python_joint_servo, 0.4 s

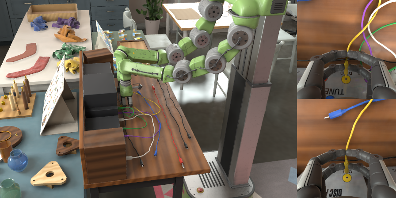R joints 1 16 29 55 136 125 46, 581 -203 34, 0 0 -100, 0 100 0, 0, tips 19 -7 131, 18 6 131, -18 10 129, -18 -11 129. L joints -25 33 17 44 142 115 77, 581 -36 32, 0 0 -100, -1 100 0, 0, tips 18 7 131, 18 -5 130, -18 -11 129, -18 10 129. Torso joints 729. Base. Camera 735 1472 1022, -15 -84 -53, -98 18 1
right.servo_j([0.011, 0.279, 0.509, 0.966, 2.380, 2.177, 0.796])
right.gripper.move(0.000)
right.move_thumb(0.019, -0.007, 0.131)
right.move_index(0.018, 0.006, 0.131)
right.move_middle(-0.018, 0.010, 0.129)
right.move_ring(-0.018, -0.011, 0.129)
left.servo_j([-0.437, 0.575, 0.301, 0.764, 2.476, 2.009, 1.352])
left.gripper.move(0.000)
left.move_thumb(0.018, 0.007, 0.131)
left.move_index(0.018, -0.005, 0.130)
left.move_middle(-0.018, -0.011, 0.129)
left.move_ring(-0.018, 0.010, 0.129)
torso.move(0.729)
base.move(0.000, 0.000, 0.000)

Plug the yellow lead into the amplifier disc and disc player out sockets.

right.servo_j([0.010, 0.316, 0.488, 0.940, 2.392, 2.158, 0.807])
right.move_thumb(0.019, 0.008, 0.119)
right.move_index(0.018, -0.018, 0.112)
right.move_middle(-0.018, -0.011, 0.114)
right.move_ring(-0.018, 0.010, 0.114)
left.servo_j([-0.429, 0.624, 0.268, 0.725, 2.494, 1.975, 1.361])
left.move_thumb(0.018, -0.008, 0.119)
left.move_index(0.018, 0.017, 0.112)
left.move_middle(-0.018, 0.011, 0.114)
left.move_ring(-0.018, -0.012, 0.114)
